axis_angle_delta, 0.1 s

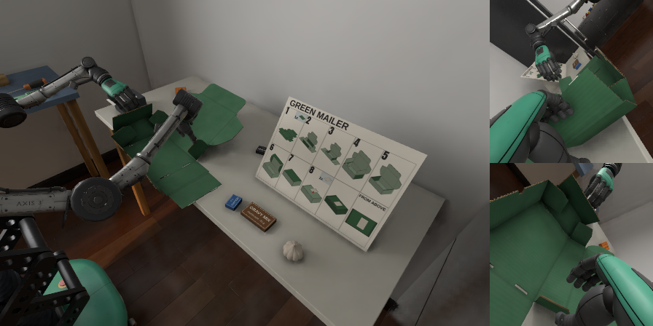R 663 -148 925, 30 -1 -95, 4 100 0, 47, tips 15 16 125, 21 78 125, 4 77 126, -12 79 122, -28 81 109. L 605 188 908, 22 -34 -92, -1 94 -35, 70, tips 15 -4 125, 20 -88 126, 4 -90 125, -13 -90 121, -27 -92 108. Base. Camera 255 -820 1477, 54 52 -66, 70 -71 1

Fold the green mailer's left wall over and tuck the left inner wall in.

right position: 0.9 0.0 -2.8; gripper: 4.5; thumb: 0.0 0.2 0.0; index: 0.0 -0.2 0.0; middle: 0.0 -0.2 0.0; ring: 0.0 -0.3 0.0; little: 0.0 -0.3 0.0
left position: 0.0 0.0 0.0; gripper: 7.0; thumb: 0.0 0.0 0.0; index: 0.0 -0.1 0.0; middle: 0.0 0.0 0.0; ring: 0.0 0.0 0.0; little: 0.0 0.0 0.0
base: 0.0 0.0 0.0
